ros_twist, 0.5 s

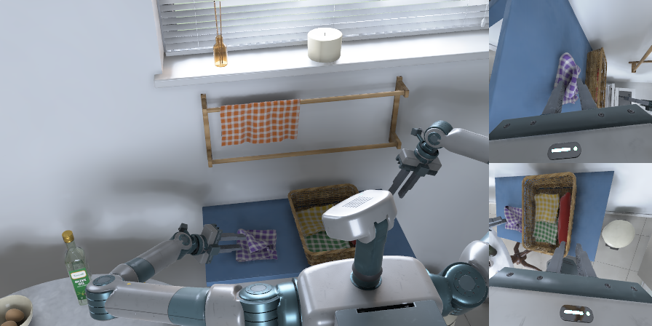R 589 -275 221, 14 34 -93, 0 -94 -35, 27. L 620 254 42, 44 -77 -47, 23 -40 89, 32. Base. Camera -752 311 1364, 81 -5 -58, -10 -99 -5

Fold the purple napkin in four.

right_twist: {linear: {x: 0.000, y: 0.000, z: 0.000}, angular: {x: 0.00, y: 0.00, z: 0.00}}
right_gripper: {position: 0.027}
left_twist: {linear: {x: 0.014, y: -0.050, z: -0.010}, angular: {x: 0.02, y: 0.00, z: 0.02}}
left_gripper: {position: 0.032}
cmd_vel: {linear: {x: 0.000, y: 0.000}, angular: {z: 0.000}}
